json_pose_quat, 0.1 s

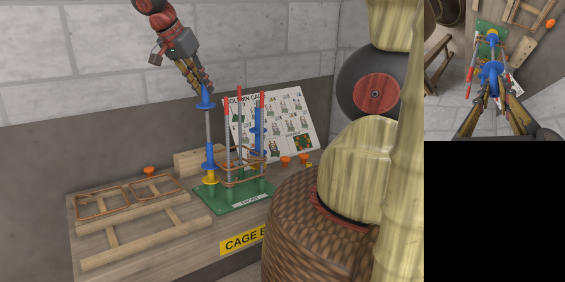R 500 -166 377, -5 -58 -82, 100 -9 1, 20. Base. Camera -25 481 518, 58 -74 -35, -80 -60 -5
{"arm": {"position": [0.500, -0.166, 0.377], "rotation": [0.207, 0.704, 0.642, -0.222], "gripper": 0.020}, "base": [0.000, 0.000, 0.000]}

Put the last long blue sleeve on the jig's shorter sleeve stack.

{"arm": {"position": [0.500, -0.168, 0.362], "rotation": [0.207, 0.702, 0.643, -0.226], "gripper": 0.000}}
